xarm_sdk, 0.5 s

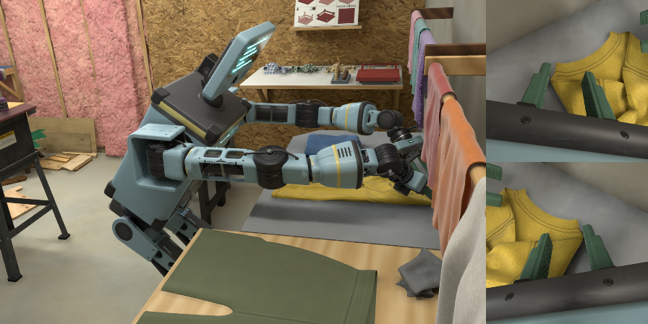R 827 -76 881, 51 54 -67, 74 -68 1, 40. L 829 71 880, 55 -50 -67, -68 -74 -1, 40. Base. Camera 754 -1400 1512, -32 87 -38, 95 32 -7
right.set_servo_cartesian([826.6, -76.3, 881.1, 179.2, -48.1, 48.0])
right.set_gripper_position(309)
left.set_servo_cartesian([828.8, 70.6, 879.7, -179.5, -48.1, -42.9])
left.set_gripper_position(311)
base.move(0.0, 0.0, 0.0)

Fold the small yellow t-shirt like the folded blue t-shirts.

right.set_servo_cartesian([830.4, -76.4, 856.5, 179.3, -48.1, 47.9])
left.set_servo_cartesian([830.2, 69.6, 857.9, -179.6, -48.0, -42.8])
left.set_gripper_position(288)
